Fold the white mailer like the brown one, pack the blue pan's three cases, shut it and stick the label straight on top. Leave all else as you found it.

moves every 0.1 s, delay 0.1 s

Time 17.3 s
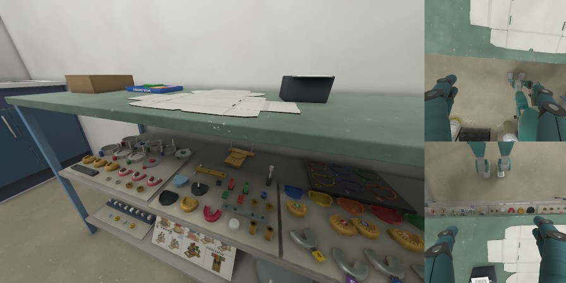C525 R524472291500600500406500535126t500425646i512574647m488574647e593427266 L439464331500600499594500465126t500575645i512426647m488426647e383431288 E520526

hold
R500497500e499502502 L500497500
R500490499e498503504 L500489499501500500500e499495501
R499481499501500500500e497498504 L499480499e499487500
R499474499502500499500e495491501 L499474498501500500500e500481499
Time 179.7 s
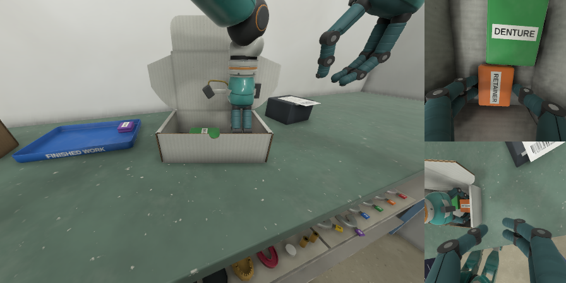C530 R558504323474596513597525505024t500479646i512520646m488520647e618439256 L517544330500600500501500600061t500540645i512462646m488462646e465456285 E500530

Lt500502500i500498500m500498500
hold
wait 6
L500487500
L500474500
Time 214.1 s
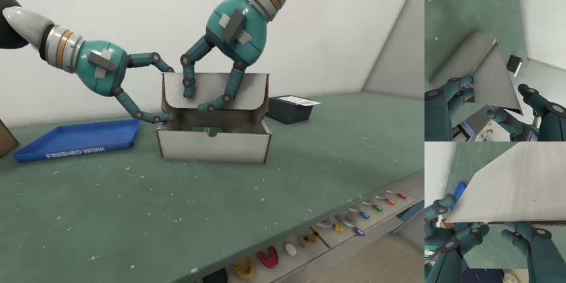C530 R494514318445582517578558475023t500481646i512524648m488518647e592485279 L477518329576552539532418547076t500548646i512451647m488459646e379494254 E500530

Lm500495501
Ri500501500 Lm500494500
Ri500500499 Li500485498
Ri500499500
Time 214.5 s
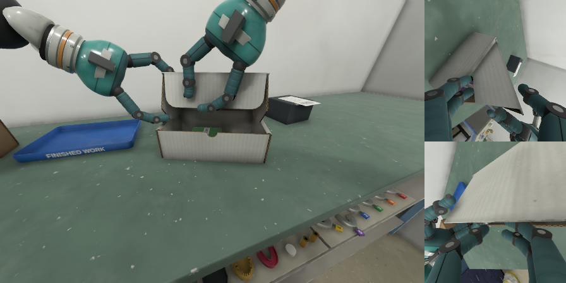C530 R494514318445582517578558475023t500481646i512523647m488518647e592485279 L477518329576551539532418547079t500548646i512451647m488453646e379494254 E500530

Ri500498500 Li500486498m500499500
Ri500498500
Ri500497500 L499506499498502501500
R500501501 L500506500496512502500
R500502501500500499500i500497499 L502506501493522504500i500486499
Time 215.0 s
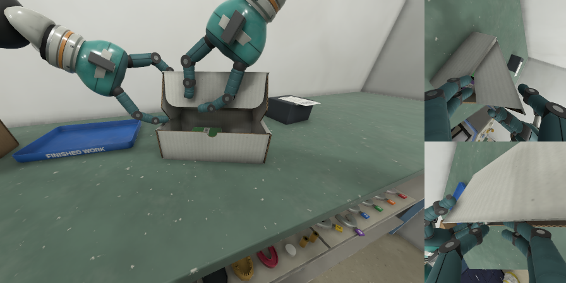C530 R494514318445582518578558475022t500481646i512521647m488518647e592485279 L477519329578553532536419546079t500548646i512452646m488452646e381494256 E500530

R501502501i500497499 L503506501491528504500
R501502501i500497499 L504506500490529504500i500486499
R501503500500501500500 L504507500488529503500
L505506500486527502500t500499500i500494499
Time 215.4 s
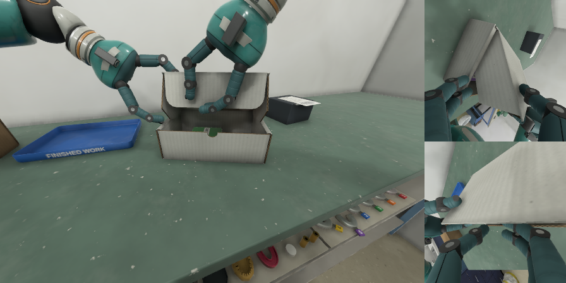C530 R495516318446583518578556474021t500481646i512519647m488518647e593485278 L478520329580559492557427537087t500551645i512441646m488452646e395493269 E500530

Ri500497499 L505503500487524502500i500509500
R500500500500500500500i500496499 L505503499489521502500t500497500i500512501
R500502499 L505503498491519504500i500510501
R500507497i500493499 L509505495497517513500t500496501
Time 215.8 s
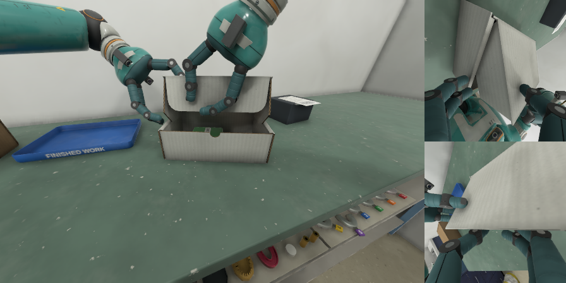C530 R495516318447583518578556473022t500481646i512522648m488518647e593485278 L479520329571557459569434529082t500550645i512450646m488452646e416487282 E500530

R499512495i500492498 L512506493503515521500i500503500
R499515493i500491498 L512507493505513522500
R499515494i500492497 L510508493504511520500t500497501i500501500
R499511495500500500500i500494498 L509509494502510518500
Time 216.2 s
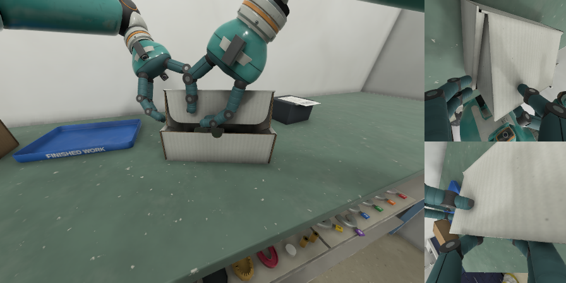C530 R495522315447583518578556473018t500483645i512518647m488518647e594489277 L482522328545575452588454512077t500546645i512452646m488452646e427479287 E500530

R501503494501500499500 L508508495502508517500
R511488485502497496500t500496501 L506505494506505517500t500502501
R522476477504493493500 L503500494511504520500
R533472478504491491500t500499500 L501498496514506524500t500501500
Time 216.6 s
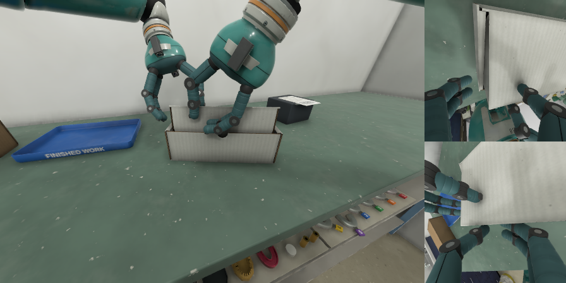C530 R500519308451585518583552479019t500480646i512514645m488518647e598485275 L484523326521588457597477501078t500548646i512452646m488452646e431474288 E500530

R541476484503492490500i500502501 L503500498514509527500e518476503
R544478488503492490500i500504501 L505502498514509527500
R544478489504492491500i500505501 L505502497514508524500e522476501
R541479490504492492500 L502501498509504515500e514482500
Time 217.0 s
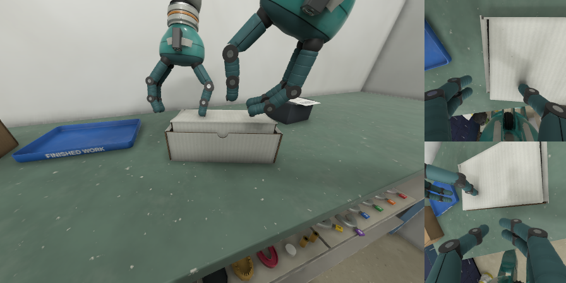C530 R518509302461590518591541492020t500481646i512516646m488518647e610474269 L484523326482596477598515488080t500549646i512452646m488452646e439464289 E500530

R535482491503493493500
R522490494501496495500
R510494498500498497500
R503498500
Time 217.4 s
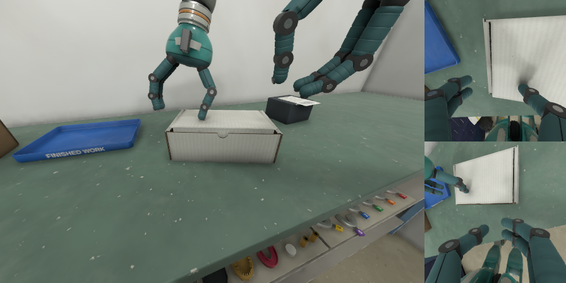C530 R529504300466592519594534500021t500481646i512518646m488518647e616469264 L484523325478595480597520488079t500549646i512452646m488452646e440462289 E500530

hold
L500501500
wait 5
L500502500
hold
Lt500500499
hold
hold
L499505500
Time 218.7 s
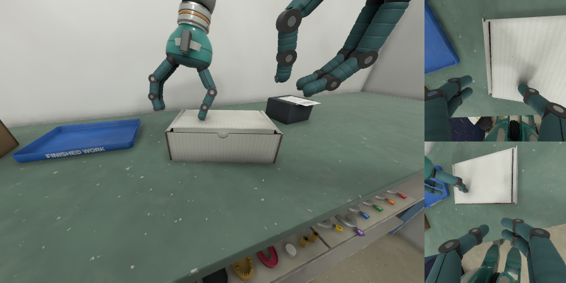C530 R529503300467592518594534500021t500481646i512518646m488518647e616469264 L484524325478595480597520488079t500548645i512452646m488452646e440462289 E500530

L499511500
L500512500t500500501
L500507500
hold
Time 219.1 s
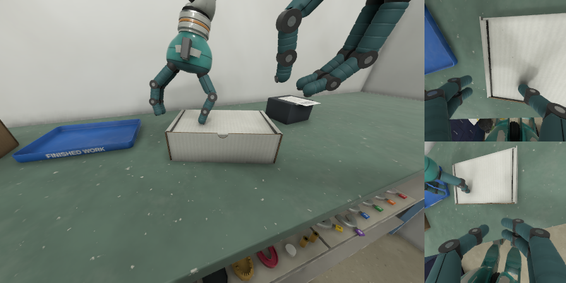C530 R529503300467592518594534500021t500481646i512518646m488518647e616469264 L484526325478596480597519488078t500548645i512452646m488452646e440464289 E500530

hold
Lt500502501
hold
hold
L499489501502500499500t500496500i500505500m500505500
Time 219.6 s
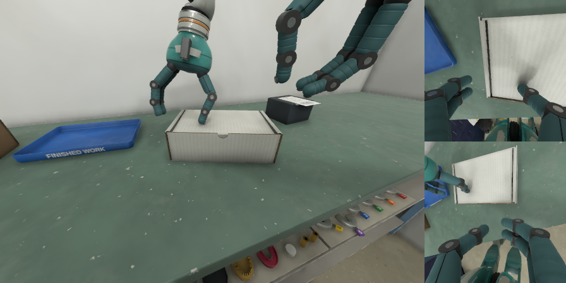C530 R529504300467592518594534500021t500481646i512518646m488518647e616469264 L484526326479596480598518488078t500548645i512452646m488452646e440464289 E500530

L498475501504500495500t500489500i500512500m500512500
L498473503507499488500i500512500m500512500
L498484503509499483500t500490500i500512500m500512500
L497492503510499482500t500489500i500512500m500512500
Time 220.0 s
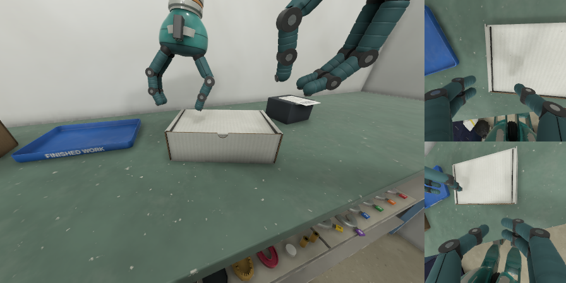C530 R529503300467592518594534500021t500481646i512518646m488518647e616469264 L484518326492599487599507490059t500538645i512462646m488463647e427459287 E500530

L498492504511498481500t500489500i500512500m500512500
L498492504511498481500t500488500i500512500m500512500
L498492503510499482500t500488500i500511500m500511500
L498495501506499488500t500494498i500504499m500504499
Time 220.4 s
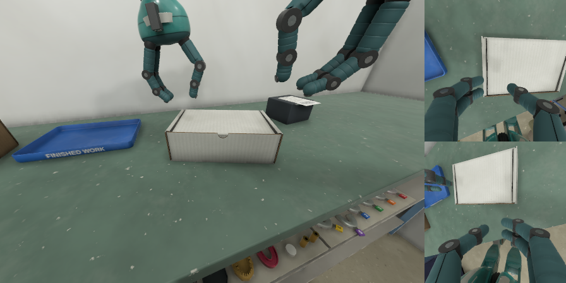C530 R529503300467592518594534500021t500481646i512518646m488518647e616469264 L484515328519598503598481491033t500526646i512476647m488476647e410462282 E500530

Lt500497500i500502500m500503500
Lt500496499i500503499m500503499
L501501501t500488497i500509498m500509498
Lt500499500i500501500m500501500
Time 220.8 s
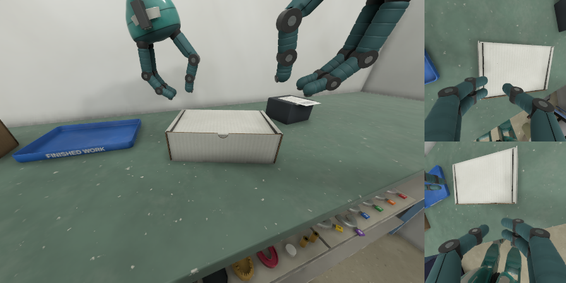C530 R529503300467592518594534500021t500481646i512518646m488518647e616469264 L484514328527596506596474491022t500519645i512480646m488481646e407462281 E500530

Lt500493498i500506499m500506499 B499499500
Lt500505502i500498501m500498501 B497493500
Lm500498501 B493485500
Li500497501 B490478500
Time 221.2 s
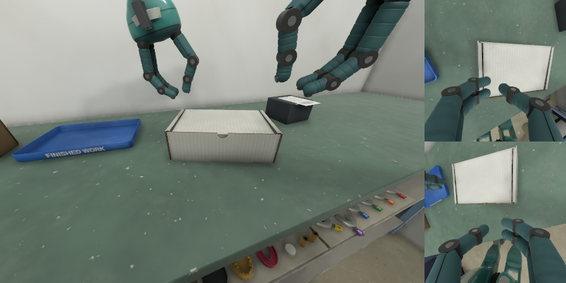C530 R529503300467593518594534500021t500481646i512518646m488518647e618469264 L484514328527596506596474491014t500515644i512484645m488485646e409462280 E500530

B487473500
B486470500
B486470500
B488474500
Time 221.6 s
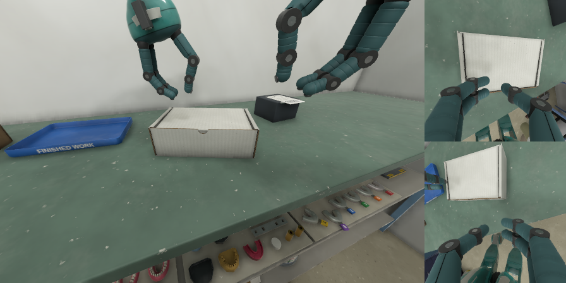C530 R529503300467592518594534500021t500481646i512518646m488518647e618469264 L484514328526596506596474491019t500519645i512482646m488482646e409462281 E500530

B491480500
B495489500
hold
L497501501
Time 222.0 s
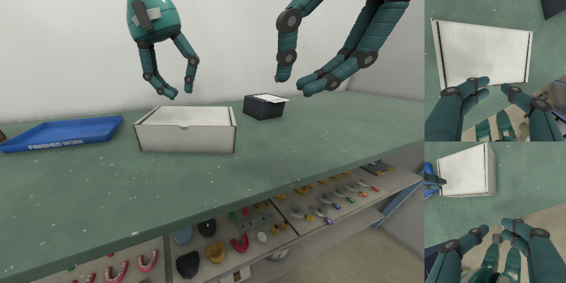C530 R529503300466592518594534500021t500481646i512518646m488518647e616469265 L484514328526596506596474491019t500519645i512482646m488482646e407462282 E500530

hold
hold
hold
hold
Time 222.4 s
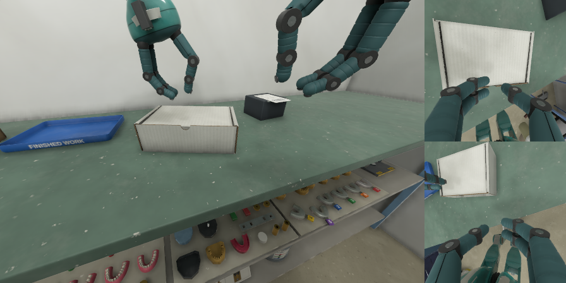C530 R529503300467592518594534500021t500481646i512518646m488518647e616469264 L484514328526596506596474491019t500519645i512482646m488482646e408462281 E500530

hold
R485498489493491509500t500498500i500503500m500502500
R471495478487482519500t500497500m500503500
R465489478486481525500
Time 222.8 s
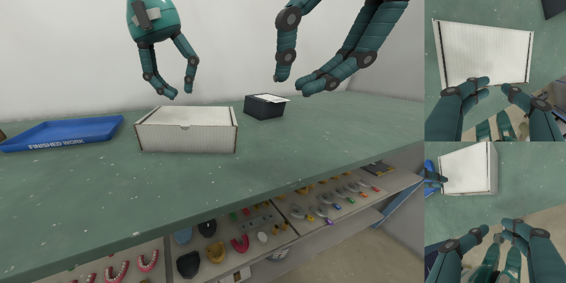C530 R524503296457590509590542505022t500480646i512519646m488519647e616473264 L484514328526596506596474491019t500519645i512482646m488482646e408462281 E500530

R465482483488484529500
R467474493491490532500
R471468503493495533500
R477463518495502533500
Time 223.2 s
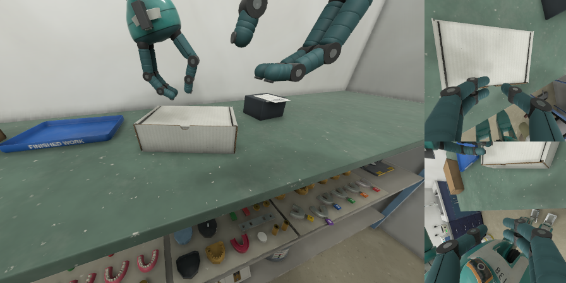C530 R509493290424563485562578512026t500478646i512521646m488521647e613486264 L484514328526596506596474491019t500519645i512482646m488482646e408462281 E500530

R483462531496508533500
R492466542498514530500
R500473550500519525500 L500500500
R508481554500522519500
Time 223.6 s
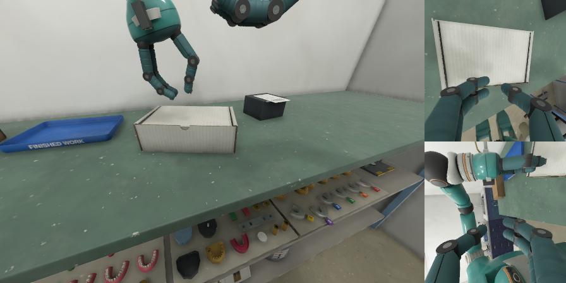C530 R503477305403522495522597503026t500478646i512521646m488521647e609499263 L484514328526596506596474491019t500519645i512482646m488482646e408462281 E500530

R514488556500523514500
R520496555500524510500
R524502554499524507500
R529509551498524503500
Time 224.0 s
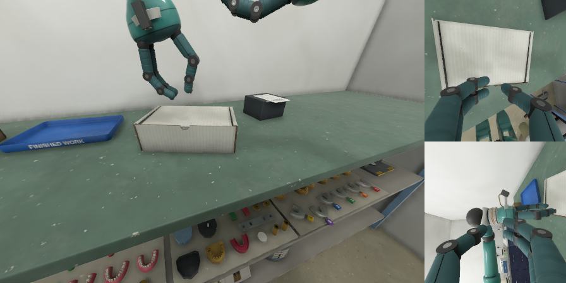C530 R510472330404503529503600499026t500478646i512521646m488521647e609502261 L484514328526596506596474491019t500519645i512482646m488482646e408462281 E500530

R532514548497524500500
R536520544496523498500
R538524540495521496500
R540529536493520494500
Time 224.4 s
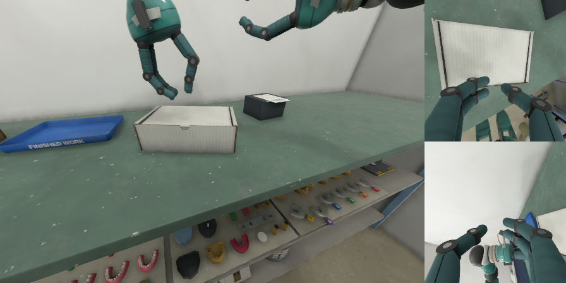C530 R525479351419505559502600493026t500478646i512521646m488521647e615497258 L484514328526596506596474491019t500519645i512482646m488482646e408462281 E500530

R540531532492520492500e510486497
R541535526490518491500
R542538521489517490500
R543539515488515489500
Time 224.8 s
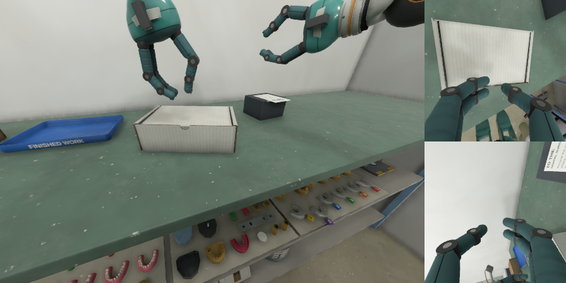C530 R543493364440523576510597479026t500478646i512521646m488521647e618493257 L484514328526596506596474491019t500519645i512482646m488482646e408462281 E500530

R543542509486514489500
R540542504486512489500
R535536501487510490500
R522524500491506493500
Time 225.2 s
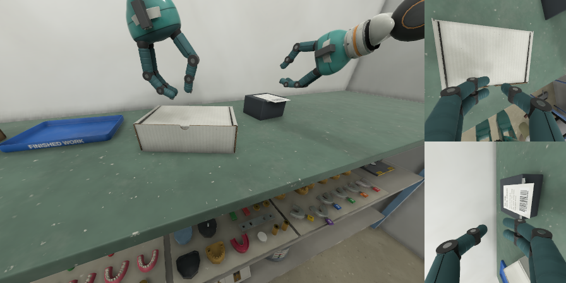C530 R561511367460546580519589458026t500478646i512521646m488521647e620493255 L484513328526596506596474491019t500519645i512482646m488482646e407462281 E500530

R511512500495503497500
R503504500498501499500
R501501500
hold
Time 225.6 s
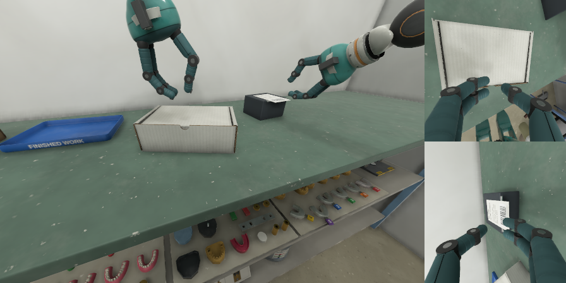C530 R565516367466553578521585451026t500478646i512521646m488521647e620492256 L484513328526596506596474491019t500519645i512482646m488482646e408462281 E500530

hold
hold
R499521506500498500500
R497540512500497500500
R495535513
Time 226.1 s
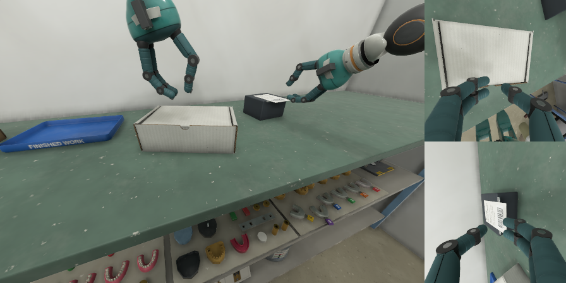C530 R565525370464553577522585452026t500478646i512521646m488521647e617496257 L484514328526596506596474491019t500519645i512482646m488482646e408462281 E500530

R494512513500499500500
R494503512
R495503510
R496502506
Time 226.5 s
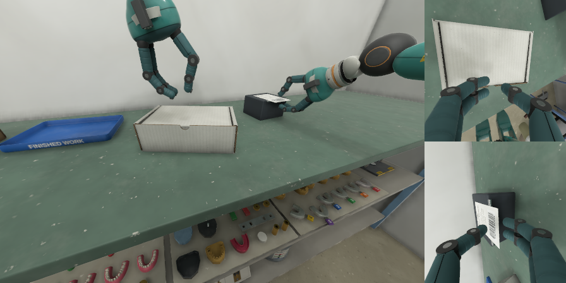C530 R562529375463553576523585452026t500478646i512521646m488521647e612498261 L484513328526596506596474491019t500519645i512482646m488482646e408462281 E500530

R499500503
hold
Rt500504500i500496500m500495500
Rt500505500i500495500m500494500
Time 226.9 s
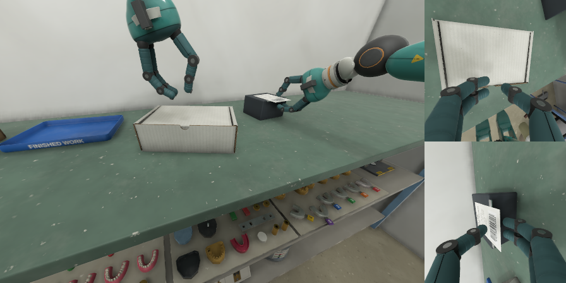C530 R562529376463553576523585452025t500478646i512521646m488521647e611498261 L484514328526596506596474491019t500519645i512482646m488482646e408462281 E500530

Rt500505500
Rt500505500i500495500m500494500
Rt500505500i500495500m500494500
Rt500505500i500495500m500494500
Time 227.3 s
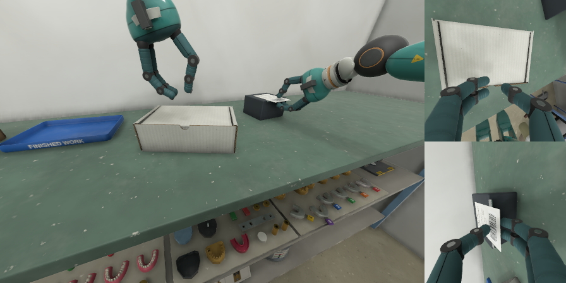C530 R562529376463553576523585452013t500485646i512515647m488513647e611498261 L484514328526596506596474491019t500519645i512482646m488482646e408462281 E500530

Rt500505500i500495500m500494500
Rt500505500i500495500m500494500
Rt500505500i500495500m500494500
Rt500505500i500495500
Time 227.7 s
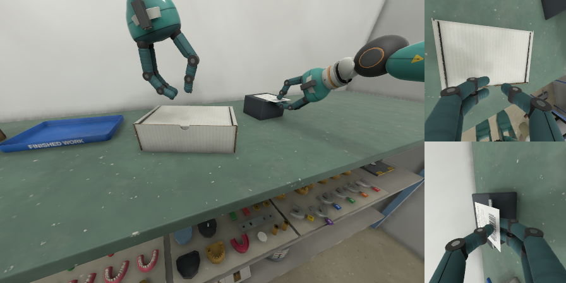C530 R562529376463553576523585452002t500490646i512509647m488508647e611498261 L484514328526596506596474491019t500519645i512482646m488482646e408462281 E500530

Rt500500499i500495500
Rt500503498i500499499m500496498
hold
Ri500501499
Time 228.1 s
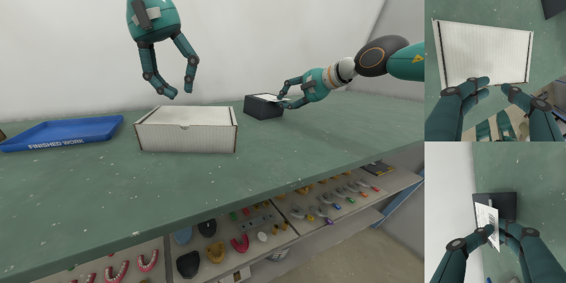C530 R562529376463553576523585452000t500490646i512507646m488506647e612498261 L484514328526596506596474491019t500519645i512482646m488482646e408462281 E500530

Rm500498499
Rt500503499
hold
R500499500 L497500504500500499500
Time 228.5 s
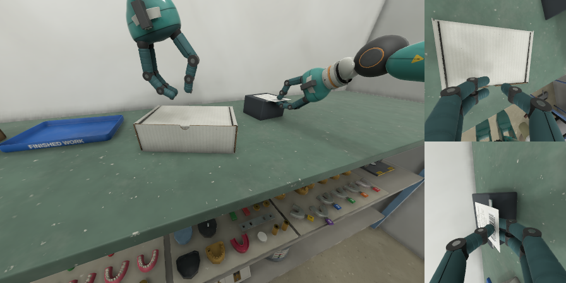C530 R562529376463553576523585452000t500490645i512508646m488507647e611498261 L484514328526596506596474491019t500519645i512482646m488482646e408462281 E500530

R500494501i500499500 L484499522502501491500
R499488502 L469499541504503483500
R499485503 L460500551504503479500
R498481504 L463500549504503480500
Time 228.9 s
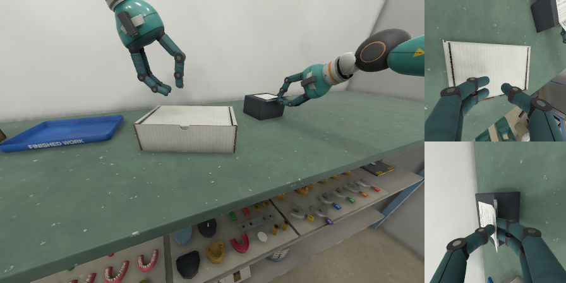C530 R562525376463553576523585452000t500491645i512507646m488506647e612496262 L473513343546588509589455487019t500519645i512482646m488482646e402468279 E500530

R496468509 L478500530503502488500
R492453513501500500500 L492500511
R487447507501501500500 L500499501
R480455497501503500500 L501500499501500500500
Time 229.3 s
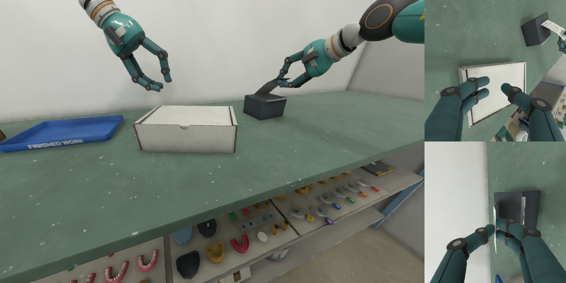C530 R558507380464553577522585452000t500491645i512507646m488506647e609488267 L468513351555583510583446484019t500519645i512482646m488482646e403472279 E500530

R468475483502506500500
R457495471503508500500
R453506465504509501500
R453506464504509501500
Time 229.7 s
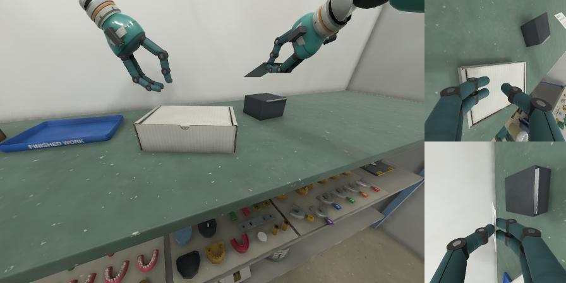C530 R542502369472549582517587454000t500491645i512507646m488506647e608491267 L468513351556583510583446484019t500519645i512482646m488482646e402472279 E500530

R452505465504509501500
R454505466504509501500e473521508
R462505472503508501500e476513508
R470503478503506501500e487486513
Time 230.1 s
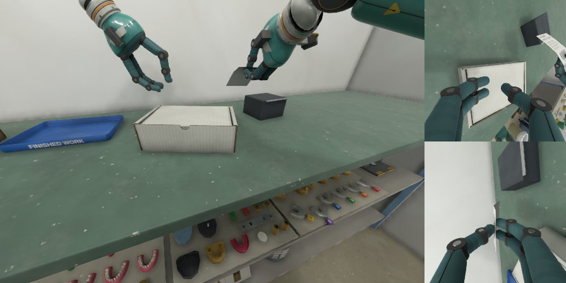C530 R524504355483544588510590457000t500491645i512507646m488506647e598499271 L468513351555583511583446484019t500519645i512482646m488482646e402472278 E500530

R474503481502505501500e495453521 L500501500
R474504481502505500500e490436525
R471505478501506500500e475439525
R466505474502507501500e460455522
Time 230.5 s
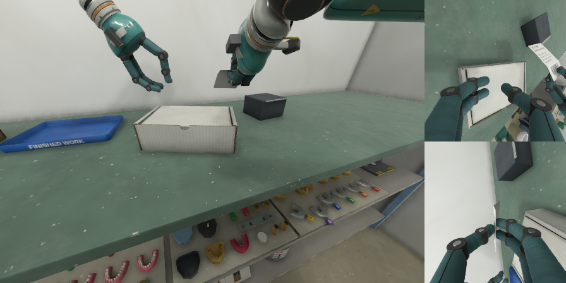C530 R512505347489541591507591460000t500491645i512508646m488506647e591477280 L468513351555583511583446484019t500519645i512482646m488482646e402472278 E500530

R461506470502508501500e448476520
R456507467503509501500e438490516
R455508466503509501500e432489512
R457504468503508501500e431482505
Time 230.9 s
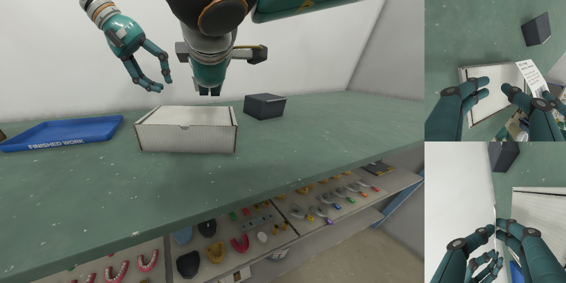C530 R494508333500536593500593464000t500491645i512508646m488506647e566469287 L468513351555583510583446484019t500519645i512482646m488482646e402472278 E500530

R469504476502506500500e448484500
R484502488e471490498
R495501496500501500500e488492499
Re494493499
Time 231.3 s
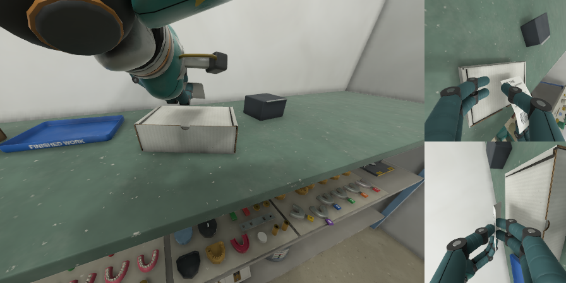C530 R485509326505534594498594466000t500491645i512508646m488506647e551464287 L468513351555583510583446484019t500519645i512482646m488482646e402472279 E500530

hold
hold
hold
hold
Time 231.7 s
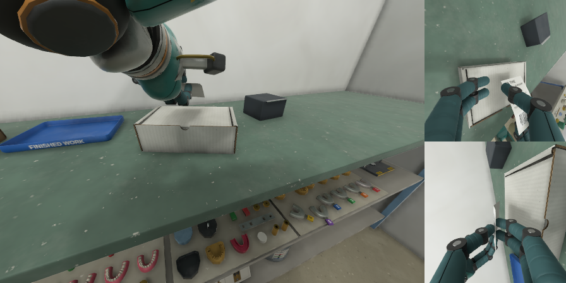C530 R485509326505534594498594466000t500491645i512508646m488506647e550463287 L468513351555583511583446484019t500519645i512482646m488482646e402472278 E500530

hold
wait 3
L500499501
hold
L500499500
